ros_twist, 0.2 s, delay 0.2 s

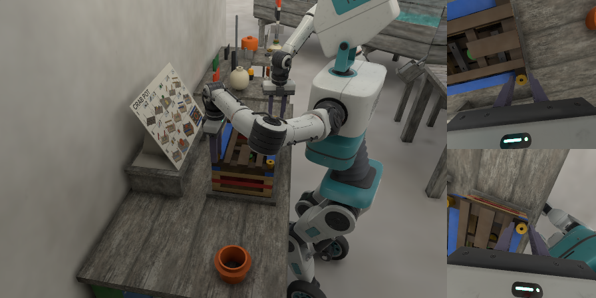R 308 8 186, 0 1 -100, -84 -54 0, 39. L 380 378 186, 0 0 -100, -28 96 0, 39. Base. Camera -157 1178 900, 43 -69 -58, -85 -53 -1

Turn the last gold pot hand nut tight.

right_twist: {linear: {x: 0.000, y: 0.000, z: -0.004}, angular: {x: 0.00, y: 0.00, z: 0.83}}
right_gripper: {position: 0.039}
left_twist: {linear: {x: 0.000, y: 0.000, z: -0.005}, angular: {x: -0.01, y: 0.05, z: 0.74}}
left_gripper: {position: 0.040}
cmd_vel: {linear: {x: 0.000, y: 0.000}, angular: {z: 0.00}}
